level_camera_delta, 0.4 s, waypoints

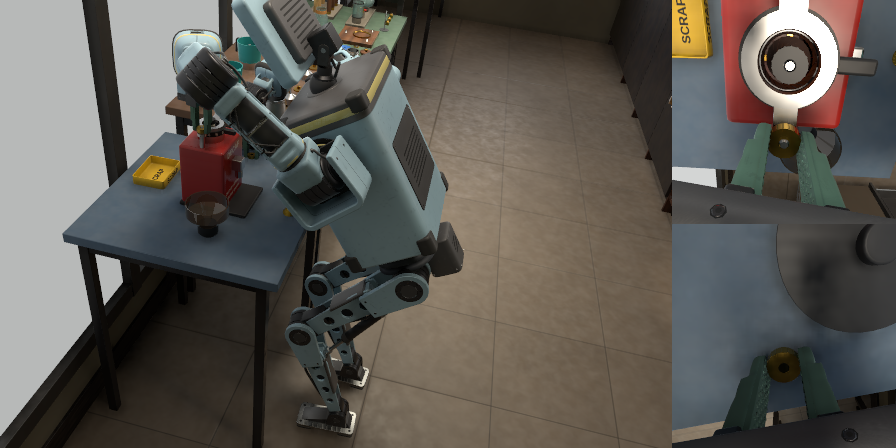R -179 1062 1789, -1 100 -1, -97 -1 23, 26. L -282 816 1495, 0 100 0, 92 0 -39, 24. Base. Camera 1837, 5 59 80, 100 -9 0

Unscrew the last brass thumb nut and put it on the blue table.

R500500499500500500474 L499502499500502501476
